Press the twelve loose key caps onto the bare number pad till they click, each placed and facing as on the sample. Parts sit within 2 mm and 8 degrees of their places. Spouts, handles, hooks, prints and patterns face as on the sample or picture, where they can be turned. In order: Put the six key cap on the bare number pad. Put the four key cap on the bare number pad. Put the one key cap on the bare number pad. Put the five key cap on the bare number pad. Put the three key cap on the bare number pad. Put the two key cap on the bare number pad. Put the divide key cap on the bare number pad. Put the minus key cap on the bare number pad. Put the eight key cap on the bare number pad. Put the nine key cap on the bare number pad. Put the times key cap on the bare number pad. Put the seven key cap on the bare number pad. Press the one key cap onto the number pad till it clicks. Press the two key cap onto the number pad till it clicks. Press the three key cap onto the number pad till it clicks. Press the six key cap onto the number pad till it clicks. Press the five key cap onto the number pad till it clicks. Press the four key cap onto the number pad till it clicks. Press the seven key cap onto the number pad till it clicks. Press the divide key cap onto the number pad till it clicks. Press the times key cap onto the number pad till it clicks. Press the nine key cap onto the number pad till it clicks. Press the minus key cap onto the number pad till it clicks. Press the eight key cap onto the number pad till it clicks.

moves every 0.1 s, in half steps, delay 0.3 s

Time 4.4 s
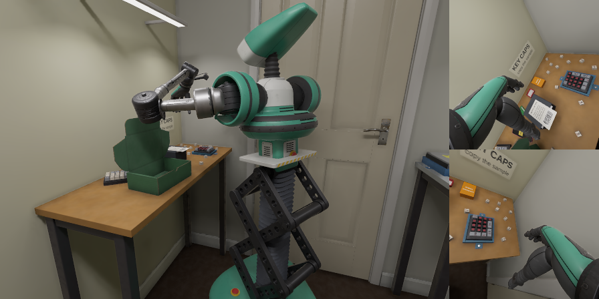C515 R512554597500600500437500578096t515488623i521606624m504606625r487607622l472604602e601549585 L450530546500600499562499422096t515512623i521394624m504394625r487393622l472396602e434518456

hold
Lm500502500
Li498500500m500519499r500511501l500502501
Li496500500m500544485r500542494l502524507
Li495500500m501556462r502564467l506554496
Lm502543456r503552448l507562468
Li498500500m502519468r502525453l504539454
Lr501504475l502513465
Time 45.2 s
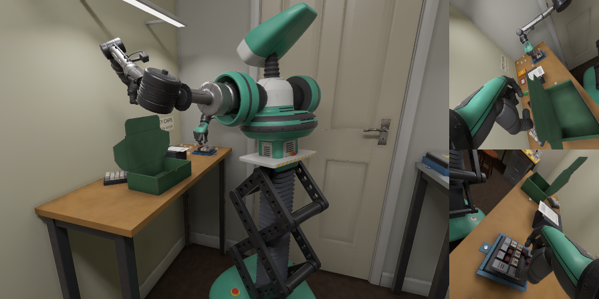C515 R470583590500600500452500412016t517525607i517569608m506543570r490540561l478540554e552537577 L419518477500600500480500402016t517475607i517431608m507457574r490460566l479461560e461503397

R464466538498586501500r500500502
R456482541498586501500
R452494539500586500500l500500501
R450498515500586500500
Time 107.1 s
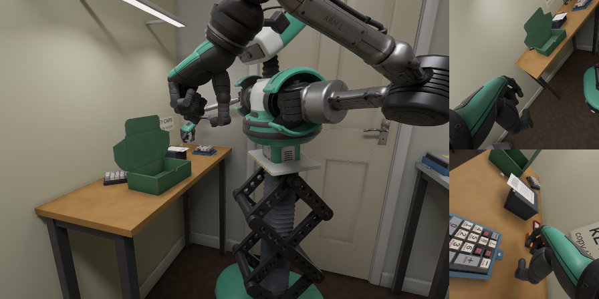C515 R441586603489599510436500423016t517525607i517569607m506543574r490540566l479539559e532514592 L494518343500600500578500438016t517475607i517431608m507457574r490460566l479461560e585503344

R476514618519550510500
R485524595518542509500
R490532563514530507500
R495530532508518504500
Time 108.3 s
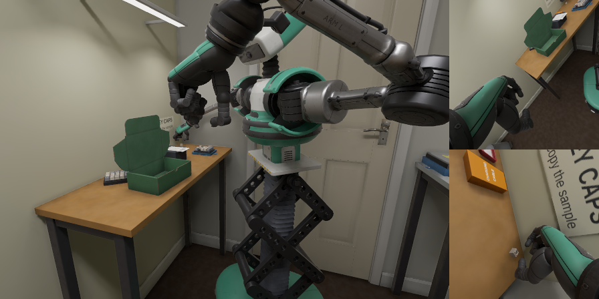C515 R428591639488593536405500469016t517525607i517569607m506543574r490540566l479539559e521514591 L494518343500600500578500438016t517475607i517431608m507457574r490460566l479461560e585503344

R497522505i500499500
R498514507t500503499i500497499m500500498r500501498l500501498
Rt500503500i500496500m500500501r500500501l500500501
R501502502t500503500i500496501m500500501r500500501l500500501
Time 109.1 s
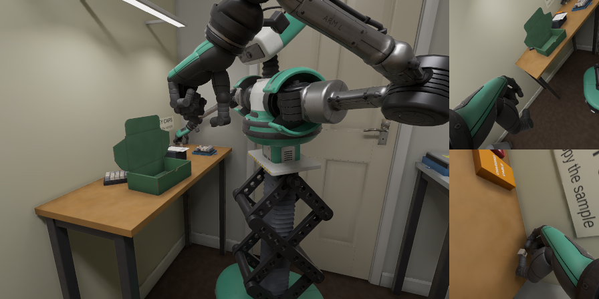C515 R427598639487593535406500466009t517530606i518564608m506543574r490540566l479539560e516515590 L494518343500600500578500438016t517475607i517431608m507457574r490460566l479461560e585503344

Ri500495500
Rt500499499i500499499
Rt500502498i500497498m500500498r500500498l500500499
Rt501505497i501496497m500500497r500500497l501500497
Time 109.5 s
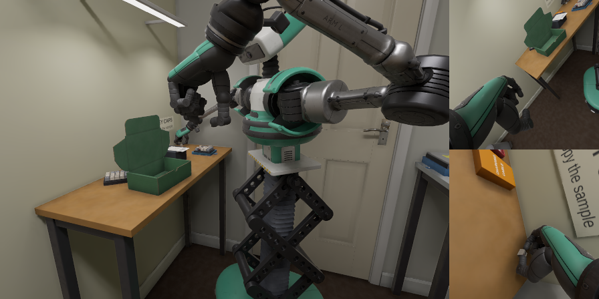C515 R427598639487593535406500466004t518532607i518559608m506543574r490540566l479539560e516515590 L494518343500600500578500438016t517475607i517431608m507457574r490460566l479461560e585503344

Rt501506497i501495497m500500497
Rt501507497i501494497m500500497r500500497
Ri501493497m500500497r500500497l501500497
R500498500m500500497
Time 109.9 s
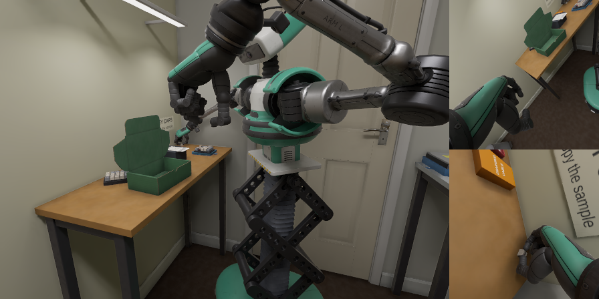C515 R427598639487593535406500466003t518532606i518558608m506543572r490540564l479539558e516515590 L494518343500600500578500438016t517475607i517431608m507457574r490460566l479461560e585503344

R502482499m500500497r500500497
R505466493500504500500m500500497r500500497l500500498
R522458479499514498500
R538454464500522500500m500500497r500501497l500501498
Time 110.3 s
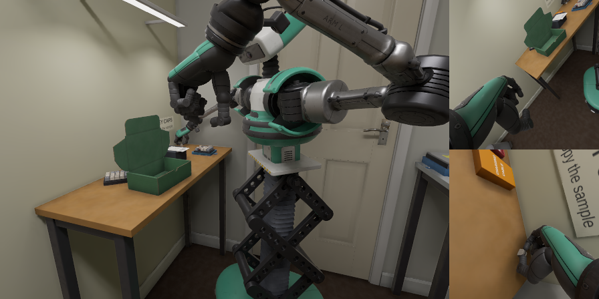C515 R427598639487593535406500466003t518533607i518558608m507543569r491540561l480539555e517515590 L494518343500600500578500438016t517475607i517431608m507457574r490460566l479461560e585503344

R548454455500526500500
R557466443500530500500
R562484434500532500500m500501498r499501499l500501499
R568494426500532500500
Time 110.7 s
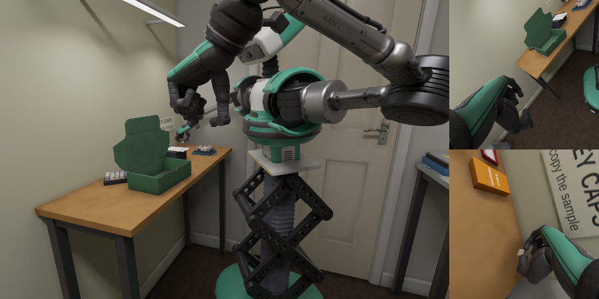C515 R432589634491593536403500476003t518533607i518558608m507543565r491540558l479540553e532511592 L494518343500600500578500438016t517475607i517431608m507457574r490460566l479461560e585503344

R578498415499536498500
R589498406499542498500m500501499r500501499l500501499
R590500405498544501500e583512481
R588502409498542501500e572518480
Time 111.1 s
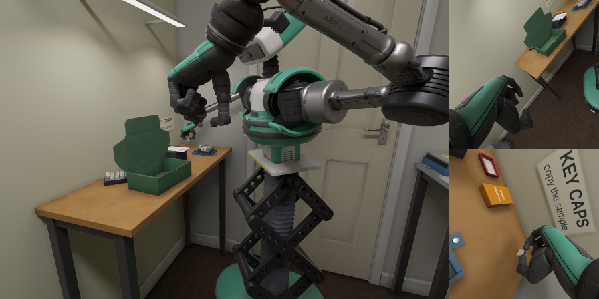C515 R446586621499593538400500497004t518533607i518558608m507544563r490541557l479541552e546502591 L494518343500600500578500438016t517475607i517431608m507457574r490460566l479461560e585503344

R571504426500534500500
R552506447500524497500
R528506471499514498500
hold
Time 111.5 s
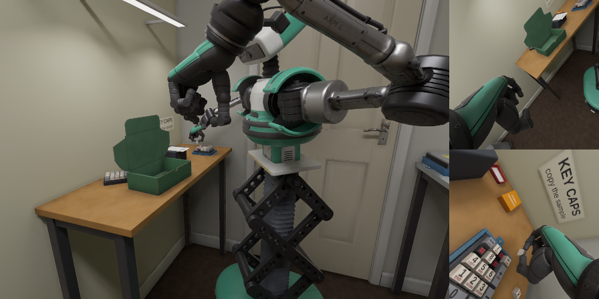C515 R464585602508593536403499525004t518533607i518558608m507545562r490542556l478542551e561504587 L494518343500600500578500438016t517475607i517431608m507457574r490460566l479461560e585503344

R502502499499502498500
hold
hold
R497500497499498498500
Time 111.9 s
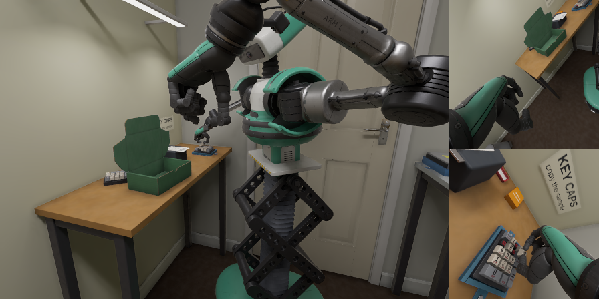C515 R469586597511593536406499533004t518533607i518558608m507545562r490542556l478542551e562504586 L494518343500600500578500438016t517475607i517431608m507457574r490460566l479461560e585503344

R496502493499494498500
R495506491500494500500
R496508493500494500500
R497512497
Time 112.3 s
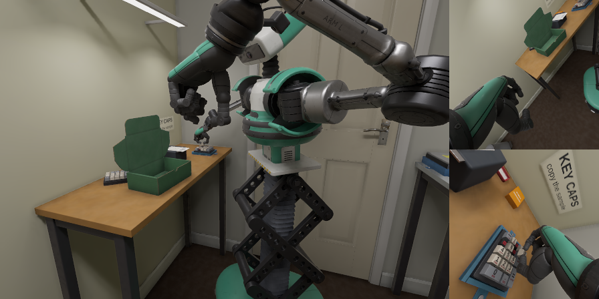C515 R469586596512593535405500532004t518533607i518558608m507545562r490542556l478542551e562504586 L494518343500600500578500438016t517475607i517431608m507457574r490460566l479461560e585503344

R500514500
R500514500
R500512500
R500508500
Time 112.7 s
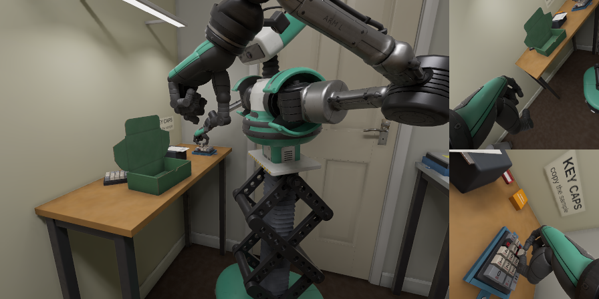C515 R468589595511593536404500529004t518533607i518558608m507545562r490542556l478542551e561504587 L494518343500600500578500438016t517475607i517431608m507457574r490460566l479461560e585503344

R500504500t501505497i501495498r500501500
Rt500502499i500498499
Rt500499500i500501500r500499500
Rt500498500r500499500
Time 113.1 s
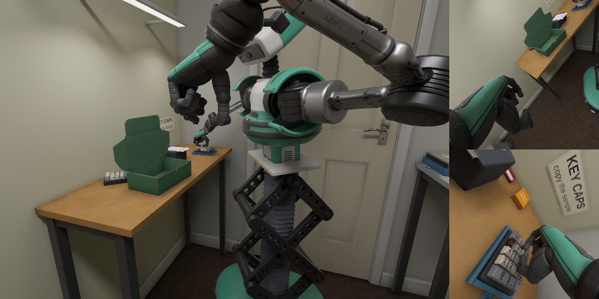C515 R468591595511593535404500530004t518533607i518558608m507545562r490542556l478542551e560505587 L494518343500600500578500438016t517475607i517431608m507457574r490460566l479461560e585503344

Rt500497501i500502500
Rt500497500i500503500
Rt500497501
Rt500497500
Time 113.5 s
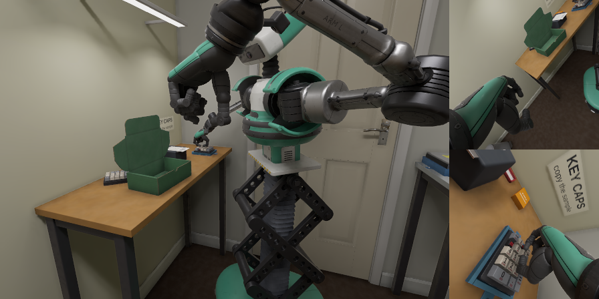C515 R468591595511593535404500530006t518531607i518560608m507545562r490542556l478542551e560505587 L494518343500600500578500438016t517475607i517431608m507457574r490460566l479461560e585503344

hold
hold
hold
hold
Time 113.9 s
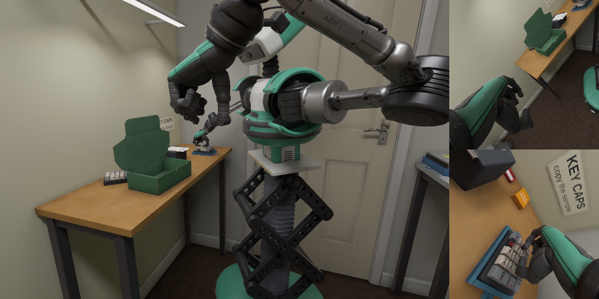C515 R468591595511593535404500530011t518528607i518562608m507545562r490542556l478542551e560505587 L494518343500600500578500438016t517475607i517431608m507457574r490460566l479461560e585503344

Rt500501500
hold
hold
hold
hold
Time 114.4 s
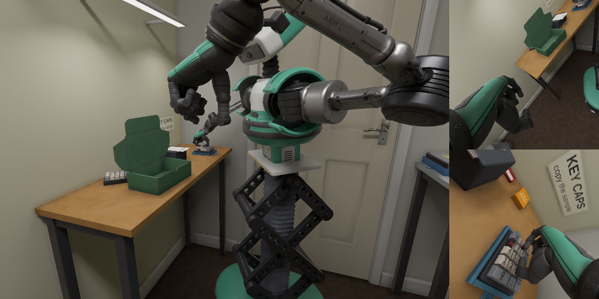C515 R468591595511593535404500530011t518528607i518562608m507545562r490542556l478542551e560505587 L494518343500600500578500438016t517475607i517431608m507457574r490460566l479461560e585503344

hold
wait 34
R505486503t500498500i499503500m500500501
R516472507498504501500t500495500i499507499m500499505r500499504l500499501
R552470519494516502500t499496500m500499506l500498505e557486471
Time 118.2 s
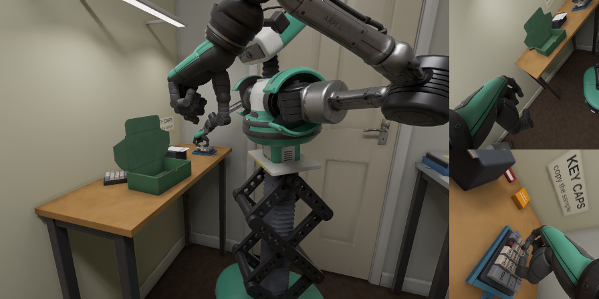C515 R468591595511593535404500530010t518528607i518562608m507545562r490542556l478542551e560505587 L494518343500600500578500438016t517475607i517431608m507457574r490460566l479461560e585503344

R585480537491528505500m500500506r500499507l500499504e578484456
R588492573488536505500m500500506l501499506e569484458
R565498602487540506500t500501499m500500505r500500504
R518506617486538509500m500499504l501499504
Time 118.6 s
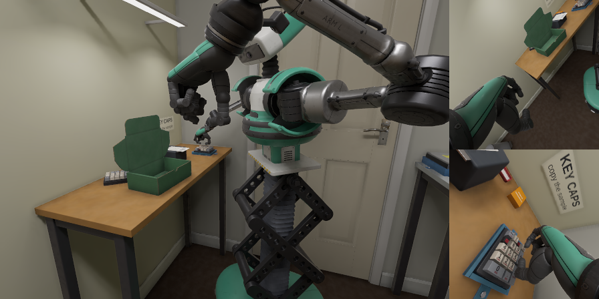C515 R475586598513594532407500536017t517524607i517568607m507544567r490541560l478540553e570502582 L494518343500600500578500438016t517475607i517431608m507457574r490460566l479461560e585503344

R478516609488534507500r500500502l500500502
R467528576492526506500l500500501
R477534542495520504500m500500501
R491524515
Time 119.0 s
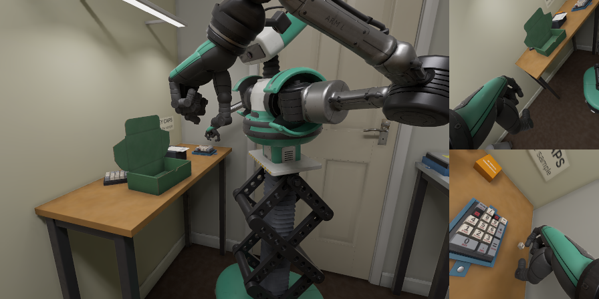C515 R485586617514597520419500559016t517525606i517569607m507544573r490540564l479539559e571502581 L494518343500600500578500438016t517475607i517431608m507457574r490460566l479461560e585503344

hold
R499500498
hold
hold
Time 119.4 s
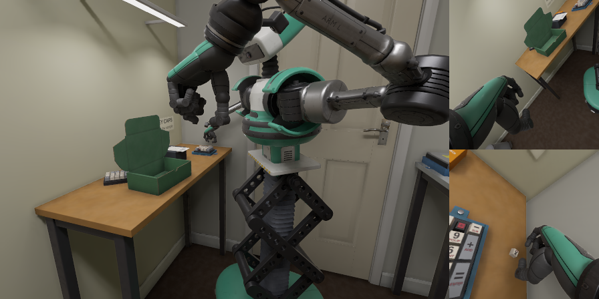C515 R481592625515598515427501568016t517525606i517569607m507544574r490540565l479539559e566505585 L494518343500600500578500438016t517475607i517431608m507457574r490460566l479461560e585503344

hold
R495508497500502500500e497512503
R489516493
R491524495t500502500i500498500m500500499
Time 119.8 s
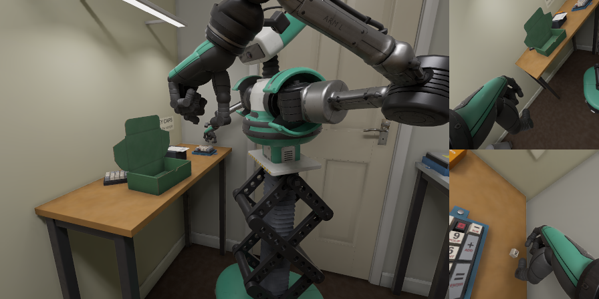C515 R480592625514598515426500568016t517525606i517569607m507544574r490540565l479539559e566505585 L494518343500600500578500438016t517475607i517431608m507457574r490460566l479461560e585503344

R497528500m499500500
R501522502t500501500i500499500
R504514502t500503499i500497499m500500498r500500499l500500499
Rt500503500i500496500m500500501r500500501l500500501
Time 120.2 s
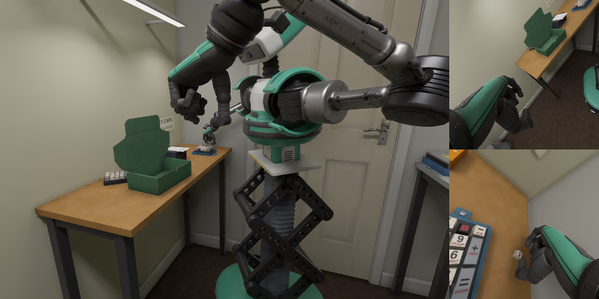C515 R479596624515598515427500569015t517526606i517568607m507544574r490540565l479539559e564508586 L494518343500600500578500438016t517475607i517431608m507457574r490460566l479461560e585503344

R500502500t500503501m500500501
Rt500503501i500496501l500500501
Ri500496500
Rt501502500i501495500
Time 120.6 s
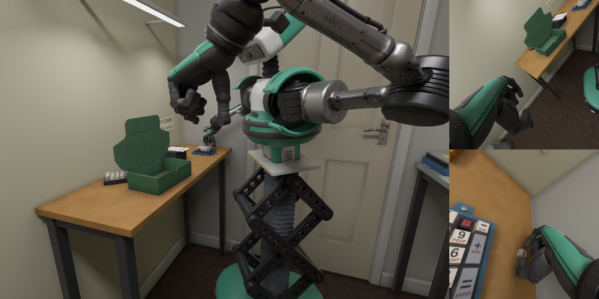C515 R480598624515598515427500568010t517529606i518565607m506543573r490540565l479539559e563508586 L494518343500600500578500438016t517475607i517431608m507457574r490460566l479461560e585503344

Rt501502500i501495500
Rt500503500i500495500
Rt500503500i500495500
Rt500500499i500499499
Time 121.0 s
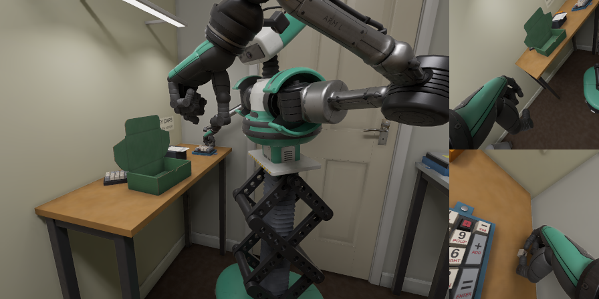C515 R479598624515598515427500568005t517532607i518561608m506543574r490540566l479539560e563508586 L494518343500600500578500438016t517475607i517431608m507457574r490460566l479461560e585503344

Rt501502498i501497498m500500498r500500498l500500498
Rt500505496i501495496m500500497r500500497
R500498500t500505497l501500497
R502484499500498500500t500506497i501493497m500500497r500500497
R503470497500490500500m500500497r500500497l501501497
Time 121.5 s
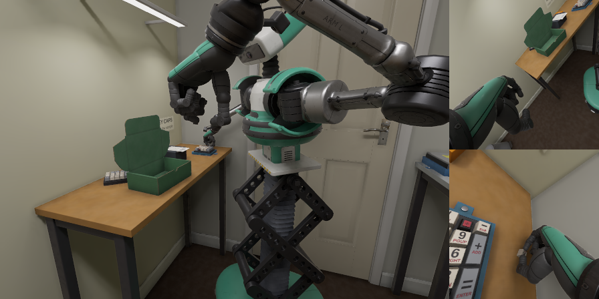C515 R479598624515598515427500568003t518532606i519559608m506543573r490540565l479539559e563508586 L494518343500600500578500438016t517475607i517431608m507457574r490460566l479461560e585503344

R505456488500468500500m500500497
R510452474500444500500m500500497r499500497l500500498
R520456458504424502500m500500497r499500497l500500498
R525464443509414505500
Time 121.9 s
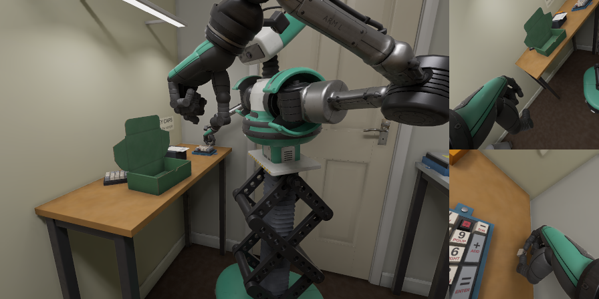C515 R480595624514598516424500565003t518533606i518559608m506543570r491540562l479540556e566504585 L494518343500600500578500438016t517475607i517431608m507457574r490460566l479461560e585503344

R529474432516410507500m500500497r500501497l500501498
R531484428520408509500
R531494425524408507500
R533500424523408502500m500501498r500501499l500501498
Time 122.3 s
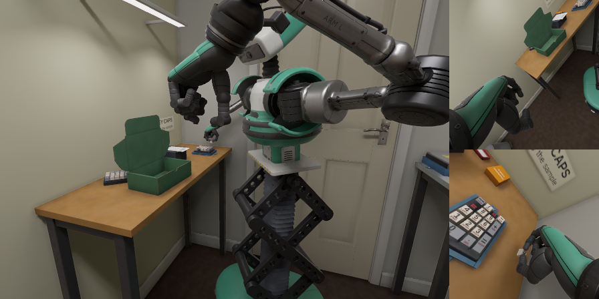C515 R483586615502597525402497518003t518533607i518559608m506543566r490540559l479540553e569485578 L494518343500600500578500438016t517475607i517431608m507457574r490460566l479461560e585503344

R533502426519410498500
R531504428515410493500
R526504427511410491500r500502499
R520502427510410490500
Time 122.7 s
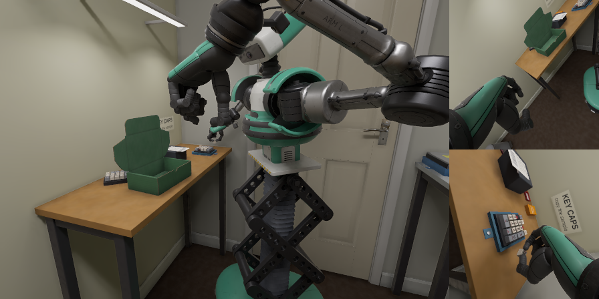C515 R489584601479592534410496456003t518533607i518559608m506544564r490541557l478541551e561471574 L494518343500600500578500438016t517475607i517431608m507457574r490460566l479461560e585503344

R510500427510410490500
R494500430508408491500
R471498443507408489500
R448494462505410488500
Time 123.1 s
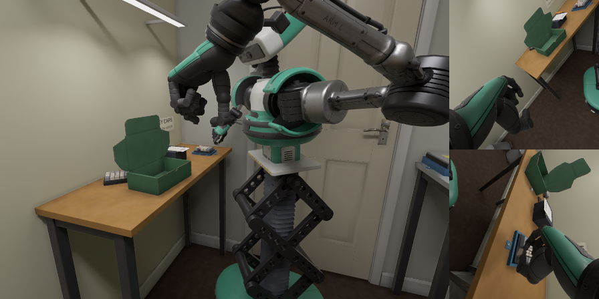C515 R493584586465590525452506413003t518533607i518559608m506545563r490543556l478542551e549464573 L494518343500600500578500438016t517475607i517431608m507457574r490460566l479461560e585503344

R431494482504410483500
R422494500502410477500
R419494512500410474500
R420492519498412476500e395558514
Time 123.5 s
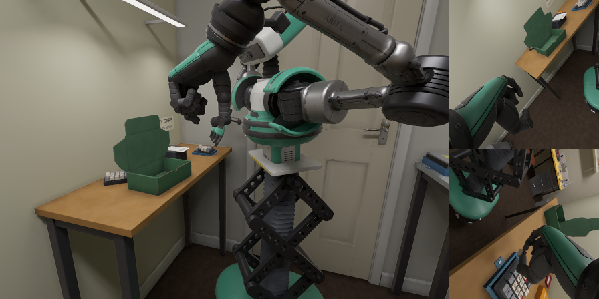C515 R486583575462592506514512402003t518533607i518559608m506545563r490543556l478542551e530464575 L494518343500600500578500438016t517475607i517431608m507457574r490460566l479461560e585503344

R422492528499412480500e406566512
R431494539499414486500e421568508
R453498559499430493500
R476506572500452497500
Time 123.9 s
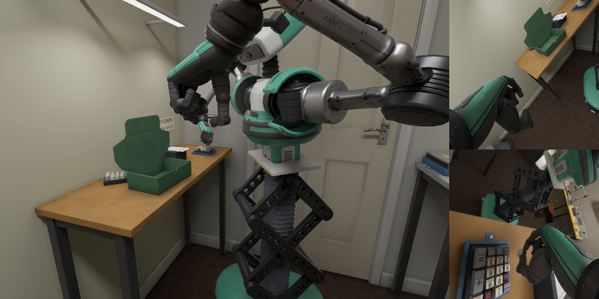C515 R471582578481597487570504429003t518533607i518559608m506545563r490543556l478542551e509475578 L494518343500600500578500438016t517475607i517431608m507457574r490460566l479461560e585503344

R491520562501476502500
R499530540
R502524519
hold
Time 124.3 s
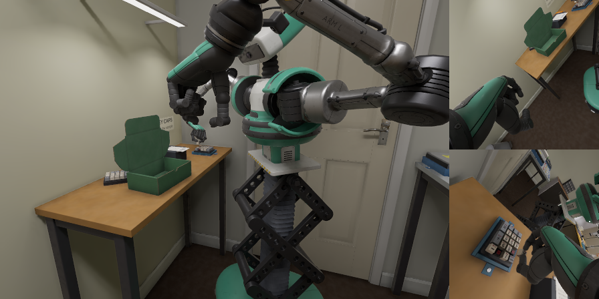C515 R464583589494598480594499465003t518533607i518559608m506545563r490543556l478542551e501486579 L494518343500600500578500438016t517475607i517431608m507457574r490460566l479461560e585503344

hold
R499498498500500500500
Rt500505498i502492496
hold
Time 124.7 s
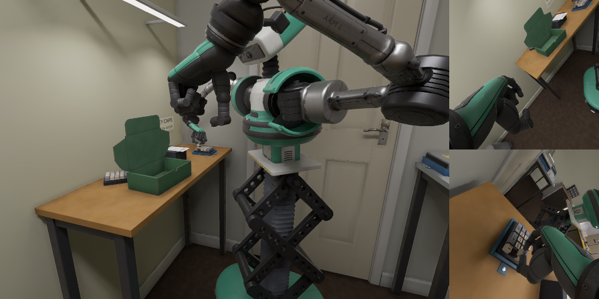C515 R464587593493598480594500466003t518533607i518559608m506545563r490543556l478542551e501488580 L494518343500600500578500438016t517475607i517431608m507457574r490460566l479461560e585503344

R500500503500498500500
R502498509500494500500
R505500512500492500500
R506504513500494500500t501505498m500501500
